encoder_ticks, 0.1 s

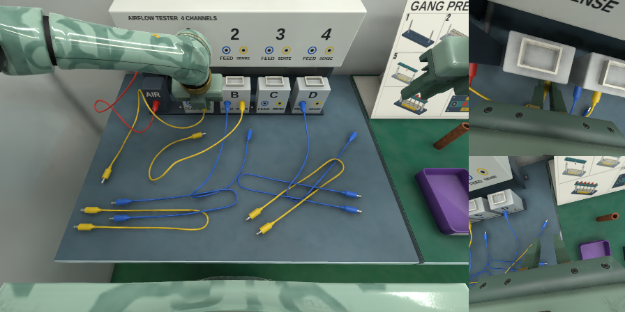R joints 130 74 -117 123 -123 89 -157, 471 -344 213, 35 0 -94, 0 -100 0, 26. L joints 101 19 -113 87 91 -72 97, 586 84 59, 35 0 -94, 0 -100 0, 12. Torso joints 288. Base. Head 0 59. Camera 154 0 508, 51 0 -86, 0 -100 0
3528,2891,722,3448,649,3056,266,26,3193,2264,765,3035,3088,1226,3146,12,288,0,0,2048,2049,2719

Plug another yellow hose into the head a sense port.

3525,2886,722,3455,638,3063,299,26,3194,2264,765,3034,3089,1226,3144,26,288,0,0,2048,2049,2719
